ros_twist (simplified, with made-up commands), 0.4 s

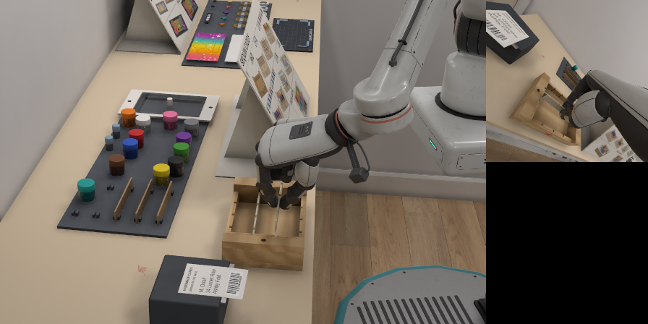R 553 322 89, 2 -32 -95, 94 -31 12, 0, tips 21 57 176, 23 76 177, 9 63 89, -14 60 80, -31 60 72. Base. Camera 801 1549 859, -13 -86 -49, -99 13 2

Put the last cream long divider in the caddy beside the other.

twist: {linear: {x: -0.002, y: -0.002, z: -0.013}, angular: {x: -0.11, y: 0.04, z: 0.08}}
gripper: {position: 0.001}
thumb: {thumb_x: 0.000, thumb_y: 0.000, thumb_z: 0.000}
index: {index_x: 0.000, index_y: 0.000, index_z: 0.000}
middle: {middle_x: 0.000, middle_y: 0.000, middle_z: 0.000}
ring: {ring_x: 0.000, ring_y: 0.000, ring_z: 0.000}
little: {little_x: 0.000, little_y: 0.000, little_z: 0.000}
cmd_vel: {linear: {x: 0.000, y: 0.000}, angular: {z: 0.000}}
